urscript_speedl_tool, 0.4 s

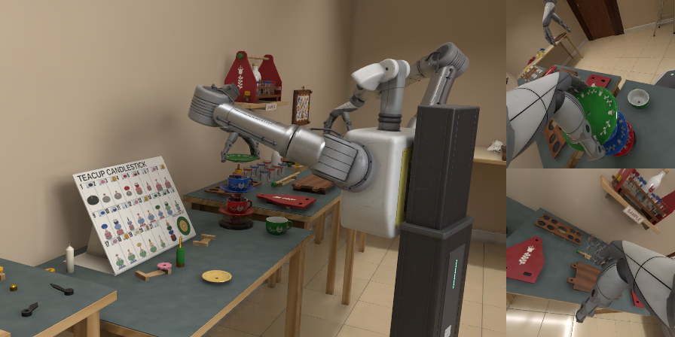R 365 239 2116, 0 100 0, -76 0 65, 104, tips 9 -10 133, 25 112 135, 7 113 135, -11 113 131. L -31 314 1844, 6 100 -3, -83 3 -56, 104, tips 8 16 129, 25 -121 129, 7 -123 127, -11 -122 126. Base. Camera 570, 1 19 98, 100 -5 0

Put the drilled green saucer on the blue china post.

speedl(in_tool([0.001, -0.001, -0.001, 0.00, 0.00, 0.00]), a=5) # right
rq_move(0) # right
set_thumb([0.000, 0.000, 0.000]) # right
set_index([0.000, 0.000, 0.000]) # right
set_middle([0.000, 0.000, 0.000]) # right
set_ring([0.000, 0.000, 0.000]) # right
speedl(in_tool([-0.013, -0.003, 0.006, 0.00, 0.00, -0.01]), a=5) # left
rq_move(0) # left
set_thumb([0.000, 0.000, 0.002]) # left
set_index([0.000, 0.000, 0.000]) # left
set_middle([0.000, 0.000, 0.000]) # left
set_ring([0.000, 0.000, 0.000]) # left
set_base([0.000, 0.000, 0.000])
